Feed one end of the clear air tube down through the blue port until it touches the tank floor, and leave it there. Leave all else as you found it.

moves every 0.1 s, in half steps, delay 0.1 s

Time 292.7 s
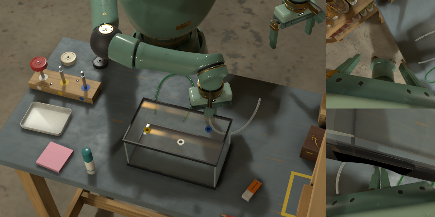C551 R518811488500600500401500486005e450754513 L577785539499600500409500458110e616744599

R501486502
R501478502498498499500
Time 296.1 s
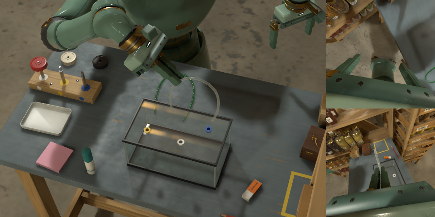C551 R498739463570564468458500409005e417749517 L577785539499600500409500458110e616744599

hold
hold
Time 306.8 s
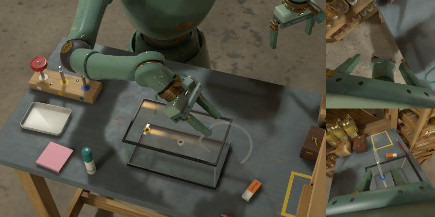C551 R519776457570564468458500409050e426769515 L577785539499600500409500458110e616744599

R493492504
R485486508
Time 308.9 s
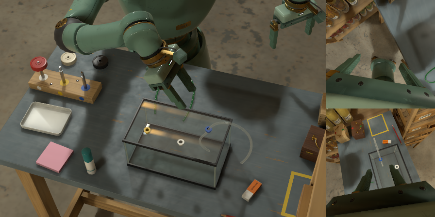C551 R503757464548585477458500409050e426748514 L577785539499600500409500458110e616744599

done
